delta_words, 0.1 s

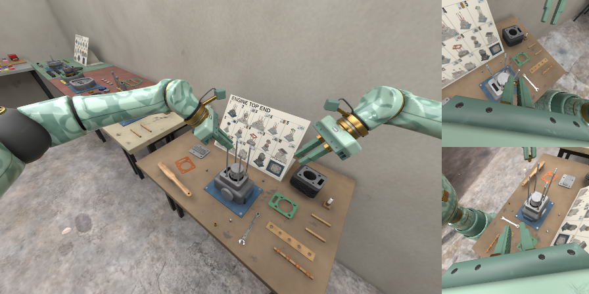R 229 331 332, -66 75 -3, -7 -2 100, 19. L 24 332 393, 66 75 2, 2 1 -100, 9. Base. Head 0 41. Camera 640, 0 66 75, 100 0 0

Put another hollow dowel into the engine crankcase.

R right 0 L left 4 down 2 away 19 ccw 3 close 9 B500500500
